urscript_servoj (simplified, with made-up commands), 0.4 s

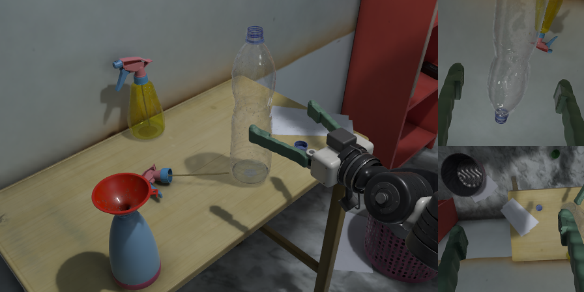R joints 166 -1 -95 95 -78 44 -171, 432 36 1189, 0 0 -100, 0 100 0, 124. L joints 2 33 -5 123 5 -2 26, 534 327 895, 97 -26 -4, 26 97 0, 124. Torso joints 406. Camera 171 915 1369, 53 -59 -61, -75 -66 -2
right: servoj([2.8908, -0.0258, -1.6600, 1.6645, -1.3662, 0.7665, -2.9759])
right: rq_move(0)
left: servoj([0.0294, 0.5742, -0.0855, 2.1444, 0.0934, -0.0386, 0.4496])
left: rq_move(1)
set_torso([0.406])

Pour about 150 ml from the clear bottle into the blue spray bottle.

halt
